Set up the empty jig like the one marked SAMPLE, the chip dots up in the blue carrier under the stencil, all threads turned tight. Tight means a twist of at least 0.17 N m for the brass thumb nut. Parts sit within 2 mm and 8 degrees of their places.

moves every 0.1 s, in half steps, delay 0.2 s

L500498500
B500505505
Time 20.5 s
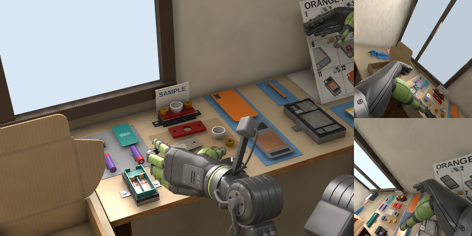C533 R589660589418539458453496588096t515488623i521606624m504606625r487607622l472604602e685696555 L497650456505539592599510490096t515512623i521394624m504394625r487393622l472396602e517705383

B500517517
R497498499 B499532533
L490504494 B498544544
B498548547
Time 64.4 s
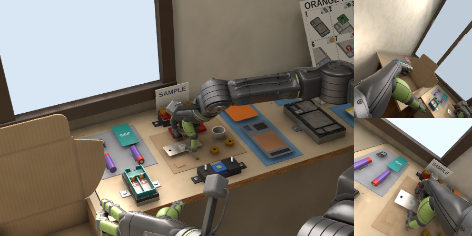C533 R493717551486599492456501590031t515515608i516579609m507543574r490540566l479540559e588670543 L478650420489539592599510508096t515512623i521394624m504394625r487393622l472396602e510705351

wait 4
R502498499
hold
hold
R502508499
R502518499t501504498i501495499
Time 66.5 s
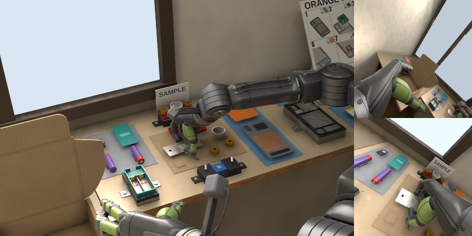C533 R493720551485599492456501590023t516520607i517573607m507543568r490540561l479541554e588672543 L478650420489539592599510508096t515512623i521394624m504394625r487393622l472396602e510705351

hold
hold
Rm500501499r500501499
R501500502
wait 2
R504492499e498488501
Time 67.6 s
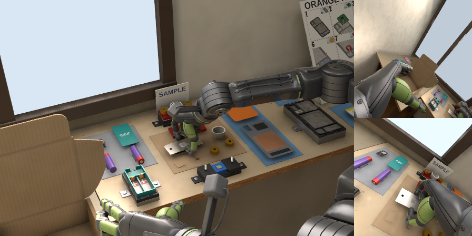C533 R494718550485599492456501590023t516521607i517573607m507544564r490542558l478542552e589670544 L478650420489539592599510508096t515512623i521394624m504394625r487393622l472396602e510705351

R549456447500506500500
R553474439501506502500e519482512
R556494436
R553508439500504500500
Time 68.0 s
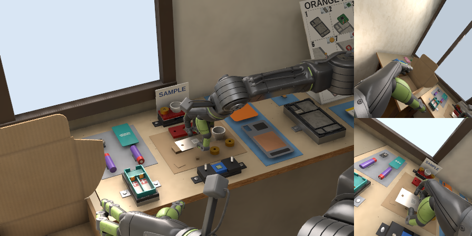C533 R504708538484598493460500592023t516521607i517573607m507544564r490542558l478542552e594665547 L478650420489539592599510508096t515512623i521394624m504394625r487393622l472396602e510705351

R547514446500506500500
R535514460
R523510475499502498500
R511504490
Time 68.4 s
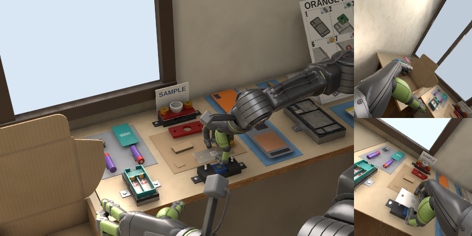C533 R513710527483598494463499593023t516521607i517573607m507544564r490542558l478542552e596666548 L478650420489539592599510508096t515512623i521394624m504394625r487393622l472396602e510705352

R505502496
R502500499
hold
hold
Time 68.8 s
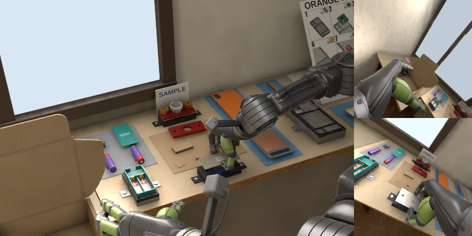C533 R515711525484599494463500593023t516521607i517573607m507544564r490542558l478542552e596667548 L478650420489539592599510508096t515512623i521394624m504394625r487393622l472396602e510705352

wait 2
R500498500501500502500
hold
R502502499
R503506501
R501508502
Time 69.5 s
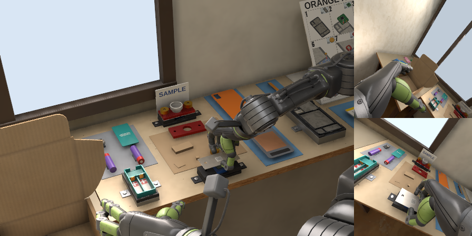C533 R515711525484598494463499593023t516521607i517573607m507544564r490542558l478542552e596667548 L478650420489539592599510508096t515512623i521394624m504394625r487393622l472396602e510705352

R501508502
hold
hold
Rt501504499i501495499
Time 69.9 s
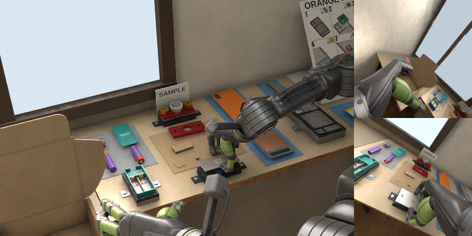C533 R515713525484598494463499593023t516521607i517573607m507544564r490542558l478542552e596668548 L478650420489539592599510508096t515512623i521394624m504394625r487393622l472396602e510705352

hold
hold
R502508499
R502516499
R503518501
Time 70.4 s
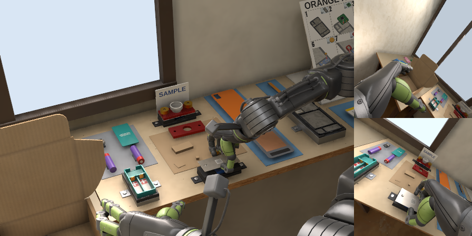C533 R515713525484598494463499593023t516520607i517573608m507544564r490542558l478542552e596668548 L478650420489539592599510508096t515512623i521394624m504394625r487393622l472396602e510705352

R501514502
R501508502t500502499i500498499m500500502r500500501l501499501
R502502499t499497501i499503501m500500506r500499504l500499502e497494499
Rt499494501i499506501m500498508r500497505l500499504
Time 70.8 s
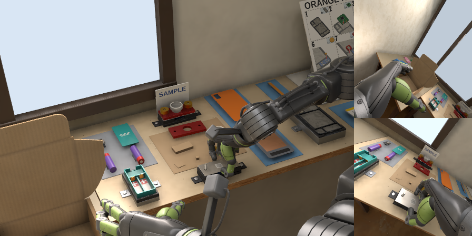C533 R515717525484598494463499593023t517520607i517573608m507544564r490542558l478542552e596670548 L478650420489539592599510508096t515512623i521394624m504394625r487393622l472396602e510705352

Ri499507501m500499507l500499503
Rr500499503
Ri500501500r500500502l500500502
Rr500501503l500500502
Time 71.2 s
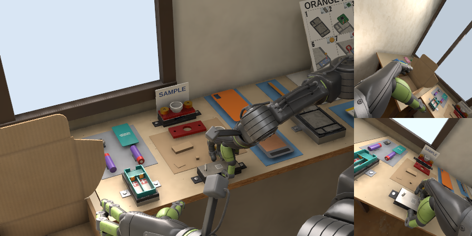C533 R515717525484598494463499593031t516515608i516579609m507543573r490539563l478540556e596670548 L478650420489539592599510508096t515512623i521394624m504394625r487393622l472396602e511705352

R501498502r500501503
R501488502r500501503l500500501
R503474501r500501503
R503458501r500501501l501500501
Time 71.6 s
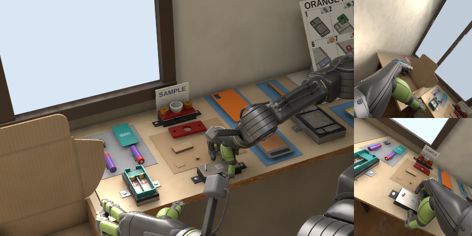C533 R515716525484599494463499593032t516515608i516579609m507543574r490540566l478540558e596669548 L478650420489539592599510508096t515512623i521394624m504394625r487393622l472396602e511705352

R501450502r500500499l501499501
R501456502
R500470500
R503484501
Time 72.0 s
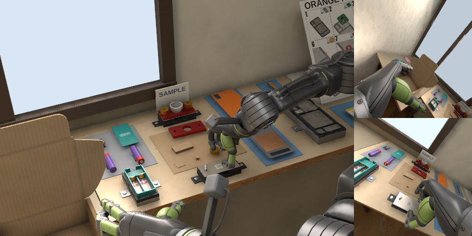C533 R515708525484598494463499593032t516515608i516579609m507543574r490540567l479539559e596666548 L478650420489539592599510508096t515512623i521394624m504394625r487393622l472396602e511705352

hold
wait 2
Rt500499501i500501502m500500501
Rt501496508i501507510m499501512
Rt502487514i502516515m498513534
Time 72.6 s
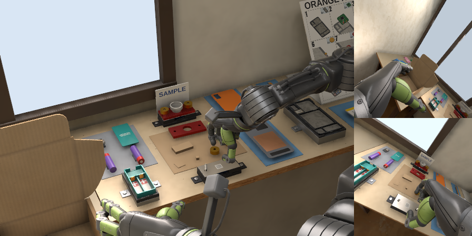C533 R515706525484598494463499593032t516515608i516579609m507543574r490540566l479539559e596664548 L478650420489539592599510508096t515512623i521394624m504394625r487393622l472396602e511705352

Rt500479514i504522512m499544547
Rt500479507i507517505m501557536
Rt499487500i506507500m502545515
Rt499495499i504502500m501524501
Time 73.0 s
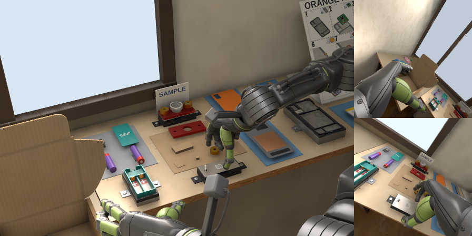C533 R515706525484598494463499593075t517496624i519602625m505570620r490540566l479539559e596664548 L478650420489539592599510508096t515512623i521394624m504394625r487393622l472396602e511705352

hold
hold
R501478502t499512501i500489501m500489500
R498460507499500498500t499516501i500488500
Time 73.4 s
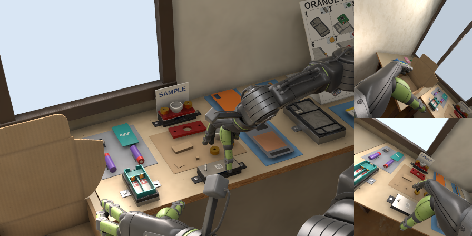C533 R515706525484598494463499593096t516488623i524604625m506606625r490540566l479539559e596664548 L478650420489539592599510508096t515512623i521394624m504394625r487393622l472396602e511705352

R488462534501502496500t500514501i500489500m500489500e497468497
R475474563502502493500t500511500i500490500m500489500
R467486583502502493500t500511500i500488500m500488500
R465494590502502493500t500505500i500490500m500488500
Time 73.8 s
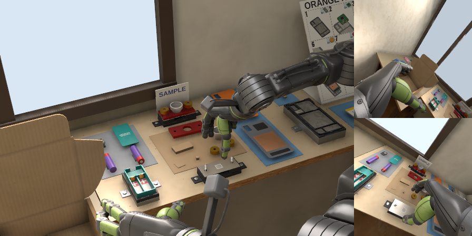C533 R513699530486599495464500593073t515504625i524591625m506593626r490540566l479539559e596660548 L478650420489539592599510508096t515512623i521394624m504394625r487393622l472396602e511705352

R464500593502502493500t500504500i500496500m500495500
R465500590502502495500t500499500m500500499
R465500590502502495500t500505499i500497499m500498499r500500498l500500499
R465502590502502495500t500502500i500499500m500498500r499500500l500500501e462492477
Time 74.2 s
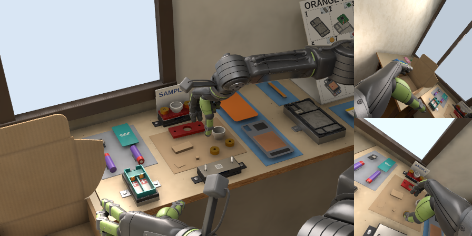C533 R504698551492600496465501594054t515512625i524580626m506581625r490540566l479539559e593659546 L478650420489539591599510508096t515512623i521394624m504394625r487393622l472396602e510705351

R467518583504502492500t500503500i500498500r500500499l500500501
R473534569t500500501i500501500r500500501
R485550541503500497500t500499500
R495556516t500499500
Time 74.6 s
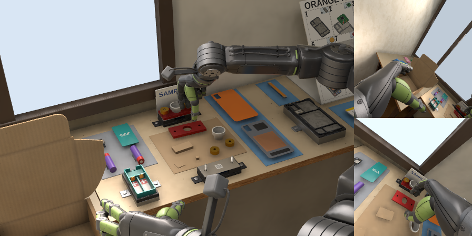C533 R497702569497600497466502594049t515515625i524578625m506579625r490540566l479539560e585660541 L478650420489539591599510508096t515512623i521394624m504394625r487393622l472396602e510705351

R501546504502502499500
R502530499
R501514497
hold
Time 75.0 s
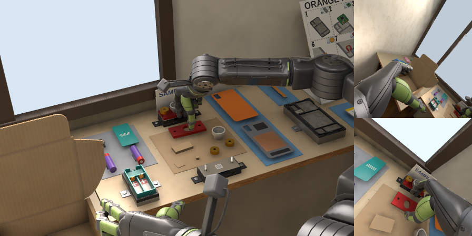C533 R496711571498600498467501594050t515514625i524579625m506579625r490540566l479539560e583664540 L478650420489539591599510508096t515512623i521394624m504394625r487393622l472396602e510705351

hold
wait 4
R503496501
hold
hold
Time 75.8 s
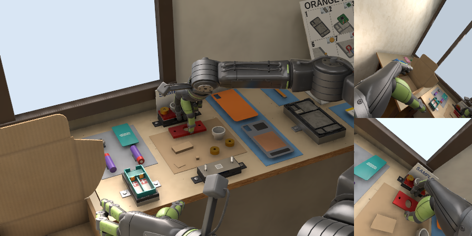C533 R496712571498600498467501595050t515514625i524579625m506579625r490540566l479539560e583665540 L478650420489539592599510508096t515512623i521394624m504394625r487393622l472396602e510705351

R502498499
hold
R502500499
R502508499
R504518499499500498500
R504520501
R503516501
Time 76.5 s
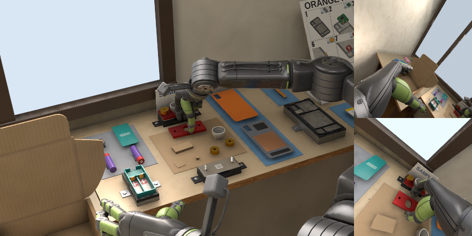C533 R496713571498600498467501595050t515514625i524579625m506579625r490540566l479539560e583666540 L478650420489539592599510508096t515512623i521394624m504394625r487393622l472396602e510705351

hold
hold
Rm500502500
Rt500505500i500495500m500496500
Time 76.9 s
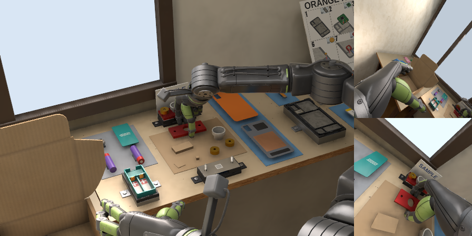C533 R497716570498600498467501595050t515514625i524579625m506578625r490540566l479539560e583667539 L478650420489539592599510508096t515512623i521394624m504394625r487393622l472396602e510705351

hold
Rt500505500i500495500m500495500
R502500499t500505500i500495500m500499500
Rt500504499i500499500m500499500r500500499l500500499
Rt500509499i500497500m500496499r500500497l500500498
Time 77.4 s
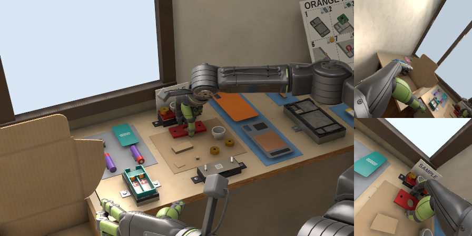C533 R497716571499600498468501595041t515518625i524574625m506574625r490540566l479539560e583667539 L478650420489539592599510508096t515512623i521394624m504394625r487393622l472396602e510705351

Rt501514497i499494499m500493498l501500497
Rr500500497
Ri499493499m500492499r500500497l501501497
Rt500510499i500494499m500493499r500500497
Rr500500497l500500498
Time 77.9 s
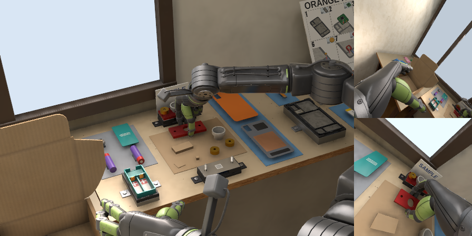C533 R497717571499600498467501595039t515520624i523574625m506574625r490540563l479539557e583667539 L478650420489539592599510508096t515512623i521394624m504394625r487393622l472396602e510705351

Rm500494498r500500497l500500498
Ri499495499l500500498
R503490497
R506476492t501512498r500501498l500501498
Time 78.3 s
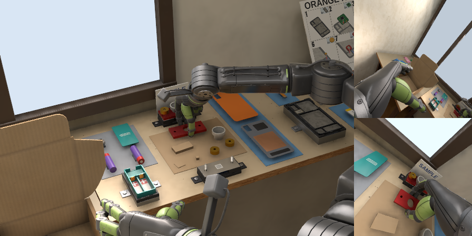C533 R497716571499600498467501595040t515518625i524573625m506573625r490540559l479540554e583667539 L478650420489539592599510508096t515512623i521394624m504394625r487393622l472396602e510705351

R510456480
R519442462500498500500e520464514
R525446443t501513497r499501499l500501499
R532464428500496500500t501515497i500494499m500493498
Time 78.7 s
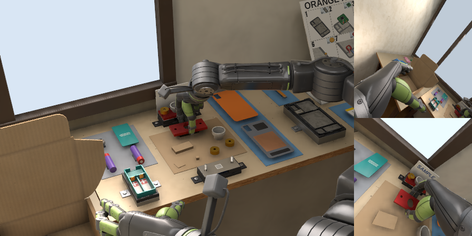C533 R498711567499600498467501594040t515519625i523573625m506573625r491541557l478541552e585663541 L478650420489539591599510508096t515512623i521394624m504394625r487393622l472396602e510705351

R536484420t501516497i500493499r499502499
R536494416500496500500m500492498
R536498414i499493499e511494507
R536498414497496499500
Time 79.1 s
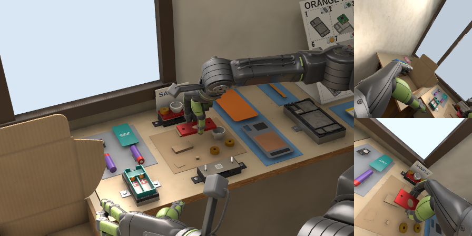C533 R504704552499600499465501594039t515519624i524573625m506573625r490542556l478542551e591661545 L478650420489539592599510508096t515512623i521394624m504394625r487393622l472396602e510705351

R535500416
R533508425499498498500
R527510438500498500500
R517510458498498501500
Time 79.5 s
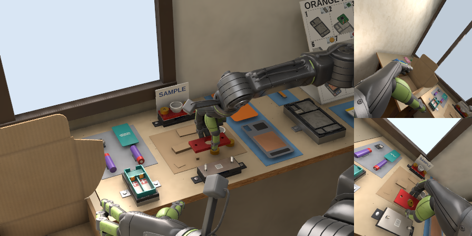C533 R512705534499600498463501593039t515519624i524573625m507573625r490543556l478542551e591661545 L478650420489539592599510508096t515512623i521394624m504394625r487393622l472396602e510705352

R511506475
R505502490
hold
hold
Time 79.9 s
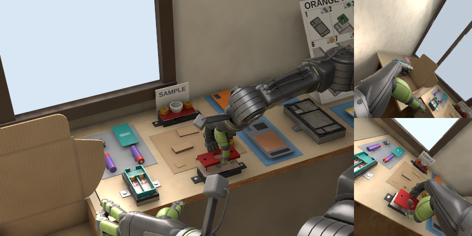C533 R515707525499600498462501592039t515519624i524573625m507573625r490543556l478542551e591662545 L478650420489539592599510508096t515512623i521394624m504394625r487393622l472396602e510705351

hold
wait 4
R503500501501500497500
R503504501
R501506502
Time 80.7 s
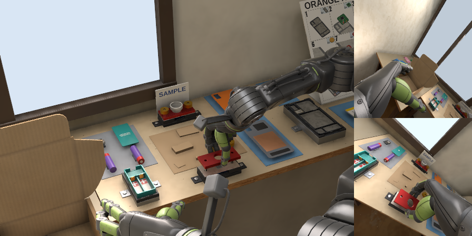C533 R515707525499600498462502592039t515519624i524573625m507573625r490543556l478542551e590662545 L478650420489539592599510508096t515512623i521394624m504394625r487393622l472396602e510705351

R501508502
R503506501
R502502499
hold
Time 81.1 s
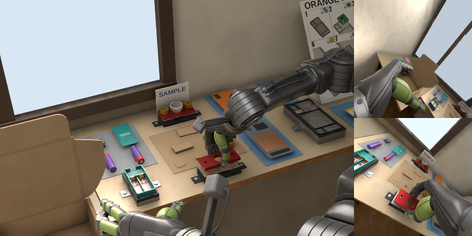C533 R515709525500600498462502592039t515519624i524573625m507573625r490543556l478542551e590663545 L478650420489539592599510508096t515512623i521394624m504394625r487393622l472396602e510705351

hold
Rt502515497m499492498
hold
hold
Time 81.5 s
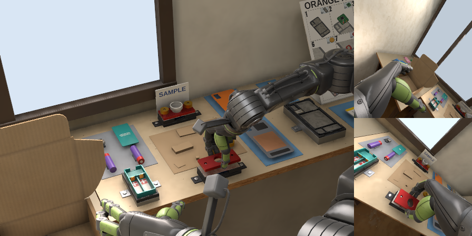C533 R515709525500600498462502592039t515519624i524573625m506573625r490543556l478542551e590663545 L478650420489539592599510508096t515512623i521394624m504394625r487393622l472396602e510705351

R503508501
R503516501e500502500
R503516501
R503512501t501511498i500494499m500494498
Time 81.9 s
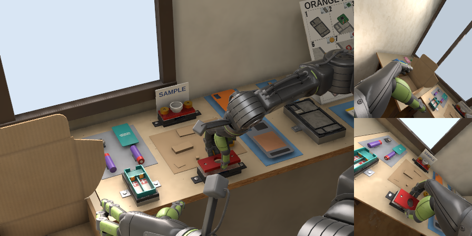C533 R515710525500600498462502592039t516519624i524574625m506573625r490543556l478542551e590664545 L478650420489539592599510508096t515512623i521394624m504394625r487393622l472396602e510705351

R502508499t500504500i500498500m500498500
Rt500499500i500501500m500501500
Rt500497500i500503500m500503500
Rt500496500i500505500m500504500
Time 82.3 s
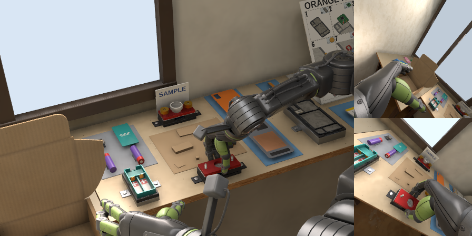C533 R515713525500600498462501592041t516518625i524574626m506574626r490543556l478542551e590664545 L478650420489539592599510508096t515512623i521394624m504394625r487393622l472396602e510705352

hold
Rm500502500r500498502l500499501
Rr500498506l501498505
R501496502t499506500i500495500m500495500r500498510l501498509
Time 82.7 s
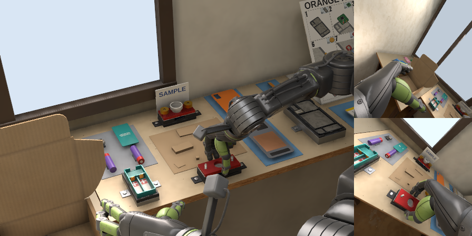C533 R515713525500600498462502592049t516514625i524579626m506578625r490543556l478542551e590664545 L478650420489539592599510508096t515512623i521394624m504394625r487393622l472396602e510705352

R501486504500498500500
R501474508500494500500i500494500m500495500
R501472516500486500500t500501500i500498500m500499500
R500476525500476500500t501506499i499497499m500497499r500500499l500500499
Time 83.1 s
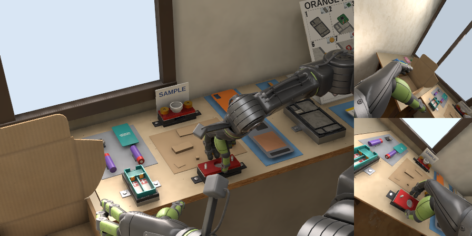C533 R515710526500600499460502592039t515519625i524574626m506573625r490540566l479539560e591663545 L478650420489539592599510508096t515512623i521394624m504394625r487393622l472396602e510705352

R500486530499468503500t500503500i500498500m500498500r501500500l500499500
R499494528499466503500t500505499i500497499m500497499r500500499l500500499
R499498528500464500500t500499500i500501500m501500500r500500501l501500500
R500498530500464500500t500499500i500500501
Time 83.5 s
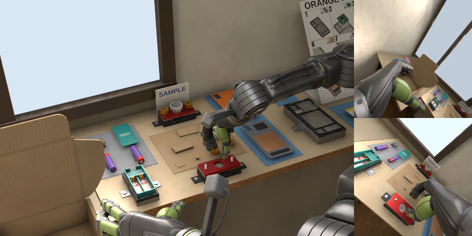C533 R515707531500600498444501583033t515523624i524571625m506571625r490540566l478539560e596662548 L478650420489539592599510508096t515512623i521394624m504394625r487393622l472396602e510705352

R500500532498464501500i500500501m500501501
R500500532499464503500
R500500530501466502500e534502512
R500502525500468500500e529502509
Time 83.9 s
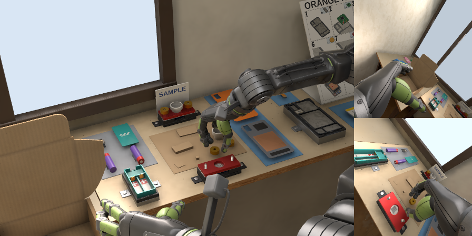C533 R514707537500600498424501565033t515523624i524571626m506571625r490540566l479539560e604663552 L478650420489539592599510508096t515512623i521394624m504394625r487393622l472396602e510705352

R500512525498470501500e524506509
R500522525498474501500e519514506
R501522521500482500500
R502516512500490500500
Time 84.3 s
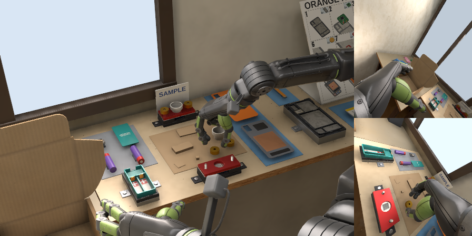C533 R514708543499600498411500545033t515523624i524570626m506571626r490540567l479539560e610664554 L478650420489539592599510508096t515512623i521394624m504394625r487393622l472396602e510705351

hold
R501500502501498502500
hold
R503500501500500500500
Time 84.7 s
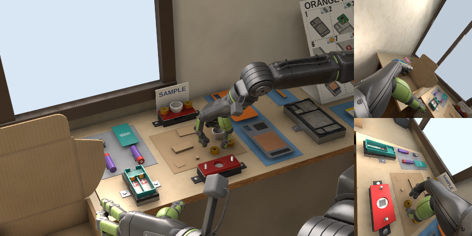C533 R514711545499600498408500539033t515523624i524570626m506571626r490540567l479539560e612666555 L478650420489539592599510508096t515512623i521394624m504394625r487393622l472396602e510705351

hold
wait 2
R502510499
R504520499
R504522499
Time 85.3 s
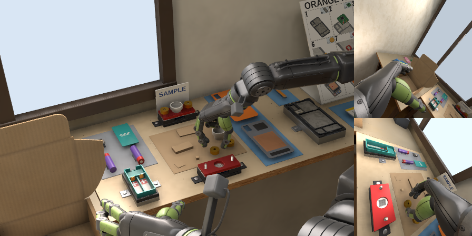C533 R514712545499600498408500539033t515523624i524570626m506571626r490540567l479539560e612667555 L478650420489539592599510508096t515512623i521394624m504394625r487393622l472396602e510705351

R503516501
R501508502
R501502502
hold
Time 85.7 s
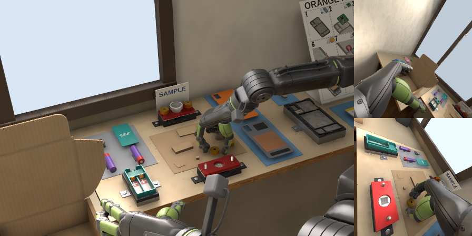C533 R514716545499600498408500539033t515523624i524570626m506571626r490540567l479539560e612669555 L478650420489539592599510508096t515512623i521394624m504394625r487393622l472396602e510705351

Rt500506500i500494499m500494499
Rt500510500
Rt500504500i500494500m500495500
Rt500504500i500496500m500496500
Rt500499500i500501500m500501500
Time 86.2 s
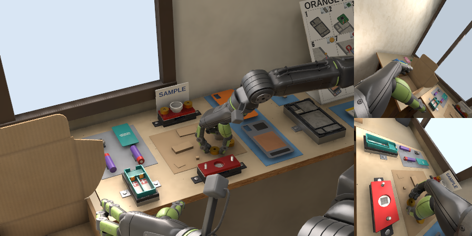C533 R514716545499600498408500539021t515529624i524565625m506566625r490540567l479539560e612669555 L478650420489539592599510508096t515512623i521394624m504394625r487393622l472396602e510705351

Rt501507498i500499499m500498499r500500499l500500499
Rt501513496i499496498m500495498r500500497l500500497
Rt501516495i499493498m500492497
Rt501514496i499493498r500500497l501500497
